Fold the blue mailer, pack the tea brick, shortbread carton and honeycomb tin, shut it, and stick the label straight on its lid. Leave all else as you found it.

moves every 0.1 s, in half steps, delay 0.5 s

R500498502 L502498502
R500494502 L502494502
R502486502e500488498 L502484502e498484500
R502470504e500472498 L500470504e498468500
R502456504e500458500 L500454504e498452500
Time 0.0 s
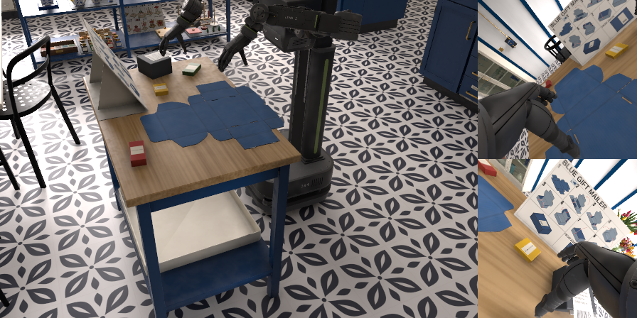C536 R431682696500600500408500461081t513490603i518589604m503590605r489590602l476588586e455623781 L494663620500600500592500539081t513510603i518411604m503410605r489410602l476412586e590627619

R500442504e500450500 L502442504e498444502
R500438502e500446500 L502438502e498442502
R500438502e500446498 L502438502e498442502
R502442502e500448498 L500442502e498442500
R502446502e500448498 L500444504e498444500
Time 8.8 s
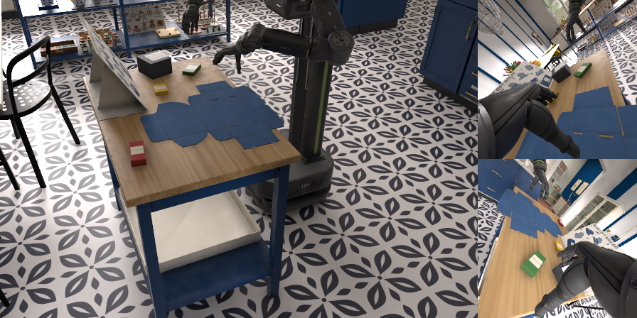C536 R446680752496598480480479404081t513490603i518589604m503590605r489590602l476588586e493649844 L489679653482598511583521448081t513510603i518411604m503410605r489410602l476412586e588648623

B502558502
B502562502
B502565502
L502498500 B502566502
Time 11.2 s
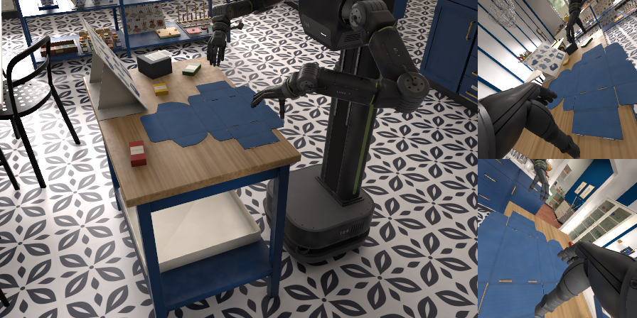C536 R480680666496598480482480404081t513490603i518589604m503590605r489590602l476588586e525649759 L524679568482598511584521450081t513510603i518411604m503410605r489410602l476412586e623648539

R387544463486508504500 L503514627505522505500
R391556465486508504500 L504514631507524505500
R406570469487508506500 L506512630507524505500
R435594480485508506500 L506512630507524505500
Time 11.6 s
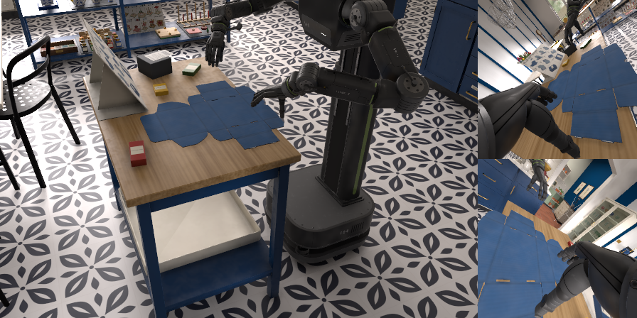C536 R477681666496598478481478404081t513490603i518589604m503590605r489590602l476588586e524650758 L524680572482598512583521448081t513510603i518411604m503410605r489410602l476412586e623649539

R464606488487508506500 L506512630505524505500
R488584497491508505500 L506514630505522505500
L506514632505522505500e450566568
R500516502 L506514630507522505500e450562572
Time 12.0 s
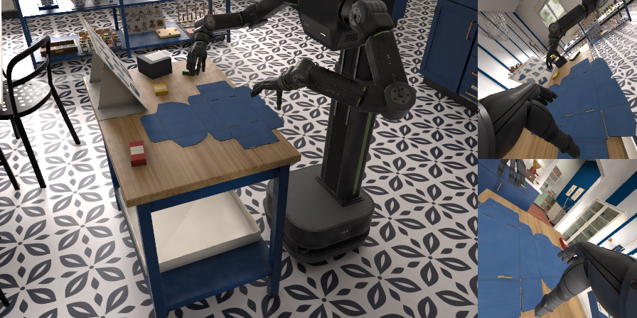C536 R458689659494595471478470407081t513490603i518589604m503590605r489590602l476588586e518660746 L524683593481597517575525438081t513510603i518411604m503410605r489410602l476412586e618658544

L506514630507524505500e449556575
L505514628507524505500e449548577
R502500500 L505516628504524503500
L505528622504522503500
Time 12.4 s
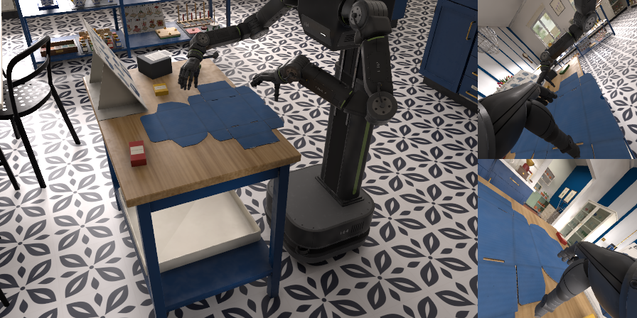C536 R451704657491593464475463411081t513490603i518589604m503590605r489590602l476588586e519668736 L524685615481596522565528430081t513510603i518411604m503410605r489410602l476412586e610669552

L505546610505522505500
L503576578507522505500
L503596544507522505500
L504580514504516503500
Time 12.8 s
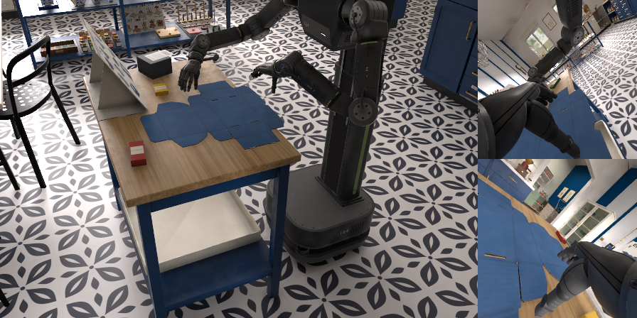C536 R451705657490593464474462411081t513490603i518589604m503590605r489590602l476588586e520669736 L525688637482595527554532423081t513510603i518411604m503410605r489410602l476412586e601679564

L502546500
hold
hold
hold
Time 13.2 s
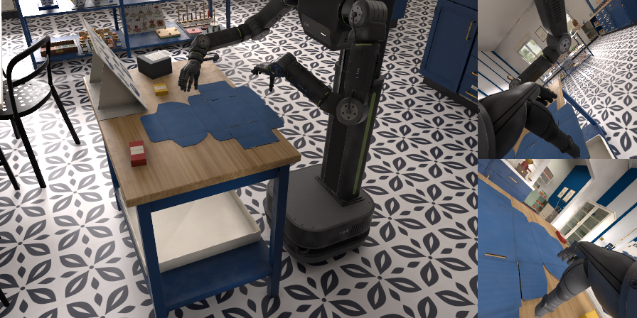C536 R451705657490593464474462411081t513490603i518589604m503590605r489590602l476588586e520669736 L525697655484593532543536417081t513510603i518411604m503410605r489410602l476412586e595684575

hold
hold
hold
R504496498
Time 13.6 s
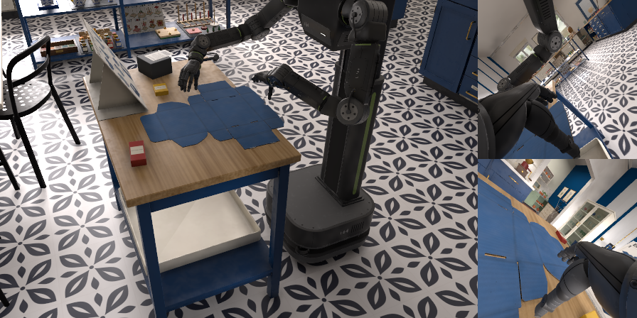C536 R451705657490593464474462411081t513490603i518589604m503590605r489590602l476588586e520669736 L525705656484593534538537415081t513510603i518411604m503410605r489410602l476412586e596684575

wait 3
R504510500 L502510500
R506522497 L500522498
R508530497 L500532498
R508532497 L500534498
R506522497 L500536498
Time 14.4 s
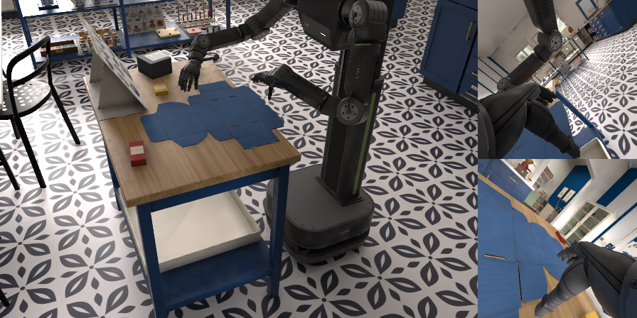C536 R451705657490593464474462411081t513490603i518589604m503590605r489590602l476588586e520669736 L525705656484593534538537415081t513510603i518411604m503410605r489410602l476412586e596684575

R506514499 L500532498
L498524498
Rt502500500
hold
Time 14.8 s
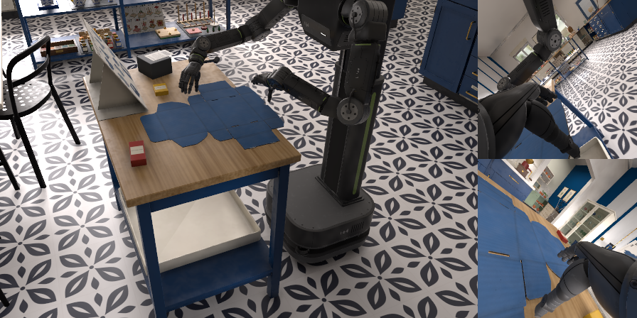C536 R452708657490593464474462411081t513490603i518589604m503590605r489590602l476588586e521670735 L525708656484593534538537415081t513510603i518411604m503410605r489410602l476412586e596684575

R502512500t503499500
hold
Rt503499500
Rt503499500
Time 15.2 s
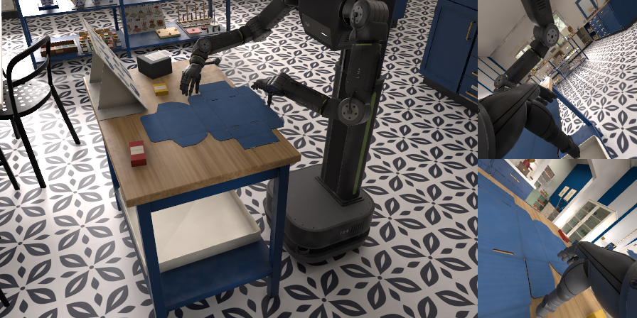C536 R452710656490593465474464410081t511490603i518589604m503590605r489590602l476588586e521670735 L525714655484593534538537415081t513510603i518411604m503410605r489410602l476412586e596684575

hold
Rt503499500
L498500502
Rt504498500
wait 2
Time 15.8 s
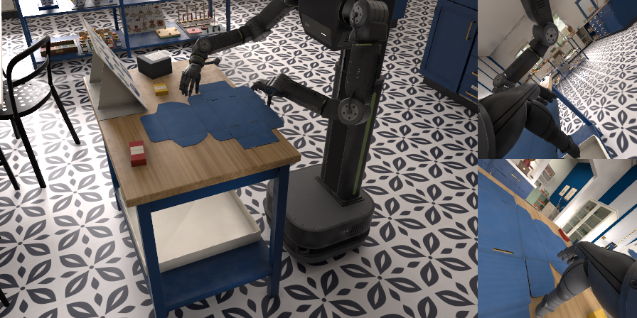C536 R452710657490593466474464410081t512490603i518589604m503590605r489590602l476588586e520670735 L524714655484593534538537415081t513510603i518411604m503410605r489410602l476412586e596684575

R510508497 L494496497
R515504494 L489492493
R521500491 L483488492
R525498491t507498500 L487488492
R529496488496500500500 L501492492
R533496486t505500500 L517494488
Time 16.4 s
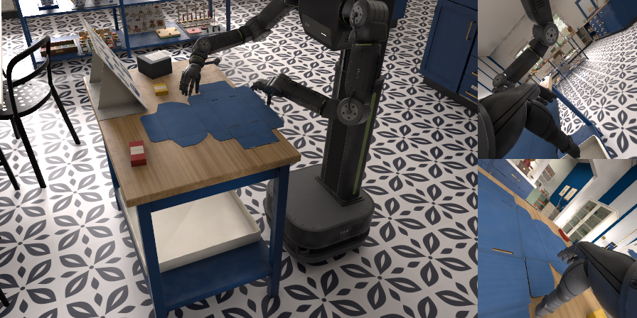C536 R452710657490593466474464410081t512490603i518589604m503590605r489590602l476588586e520670735 L524714656484593534538537415081t513510603i518411604m503410605r489410602l476412586e596684575

R536498484 L531498486
R542498481t504502501 L538498483e537496486
R546498478 L544500483t497497501
R548498478 L546498480
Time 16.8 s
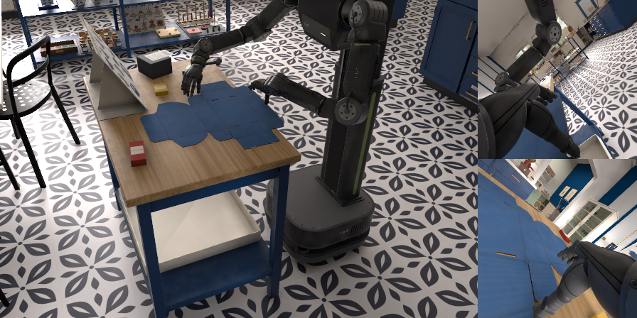C536 R454709656490593465474464410081t512488603i518589604m503590605r489590602l476588586e522670736 L522713654485593534538537415081t513510603i518411604m503410605r489410602l476412586e594684574

R548500478t505502501 L546500480t497496501
R546500480t505502501 L546500480t497496501
R542500481 L540500483t497496501
R536498484 L535500488t496496501
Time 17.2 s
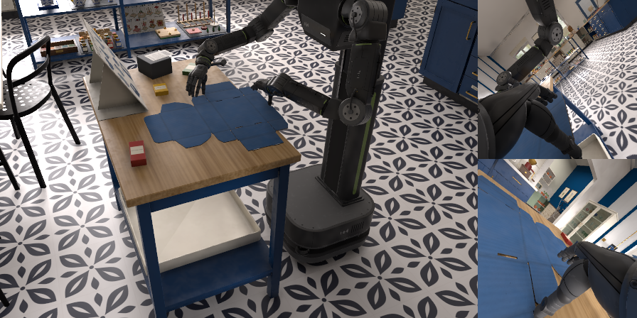C536 R460709653490593464475463411081t513487602i518589604m503590605r489590602l476588586e524671737 L525712652484593534538537415081t515513603i518411604m503410605r489410602l476412586e598683572

R525498489 L523500491
Lt496495501
Rt506501501
hold
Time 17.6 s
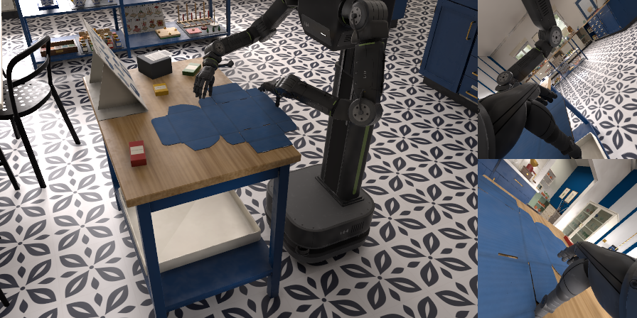C536 R467709650490593464475463411081t512489603i518589604m503590605r489590602l476588586e528672739 L533712649484593534538537415081t514512603i518411604m503410605r489410602l476412586e605682569

hold
hold
R492498503 L512498503t496495501
R483498506t507501500 L523498505
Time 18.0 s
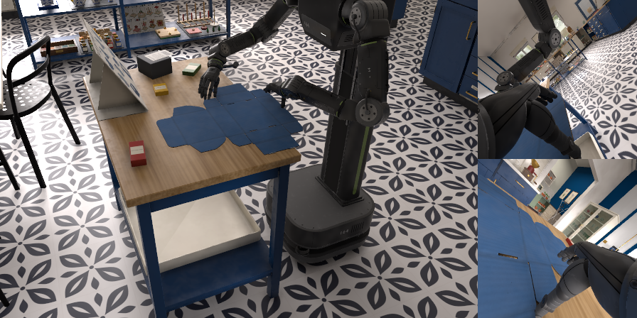C536 R472709648489593464475462411081t512490603i518589604m503590605r489590602l476588586e529673739 L537712647484593534538537415081t513512603i518411604m503410605r489410602l476412586e609680566

R475498509 L533496506
R475494511t501500500 L533492508t500499500
R481478508t496499500 L525468505t502503500
R487462508500498500500t495499500 L516442496500498500500t503504500
R471466524502486500500t496499500 L519448457498492498500
